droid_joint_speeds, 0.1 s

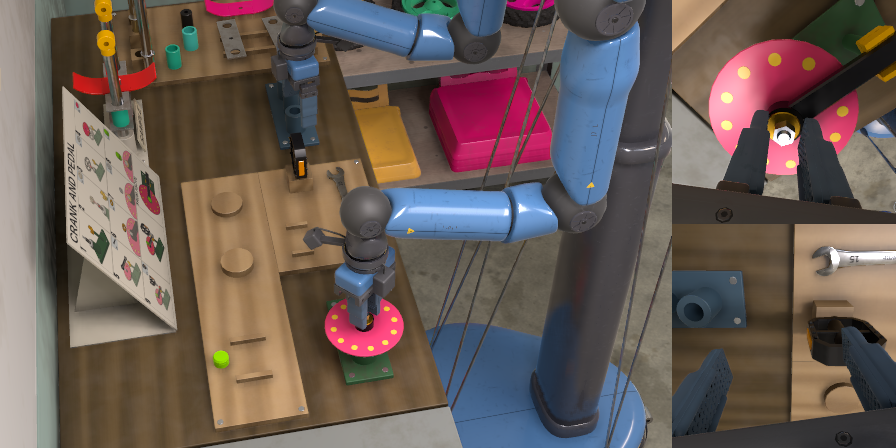R joints 12 -5 114 0 -109 -22, 393 -283 974, 0 0 -100, -17 99 0, 88. L joints -2 -9 111 0 -103 133, 379 208 938, 0 0 -100, -75 -66 0, 26. Torso joints 828. Base. Camera 644 1333 2295, -14 -69 -71, -98 20 -1

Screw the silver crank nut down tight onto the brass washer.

[0.00, 0.00, 0.00, 0.00, 0.00, 0.00, 0.06, 0.00, 0.00, 0.00, 0.00, 0.00, 0.00, 1.00, 0.000, 0.000, 0.000, 0.00]
